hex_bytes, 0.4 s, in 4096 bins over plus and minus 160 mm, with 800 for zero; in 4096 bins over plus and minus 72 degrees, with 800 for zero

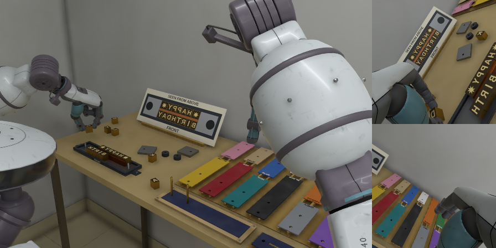R 176 275 670, 0 100 0, 64 0 77, 119, tips 21 -14 152, 30 130 154, 6 130 155. L -335 476 1141, -11 95 29, -86 5 -51, 8, tips 22 -38 153, 23 -77 155, 9 -55 79. Base. Camera 562, 0 38 92, 100 -1 0

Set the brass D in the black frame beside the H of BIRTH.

800800800800800800000800800800800800800800800800A0D90287E7537DB5D8FFF800800800800800800800800800800800800
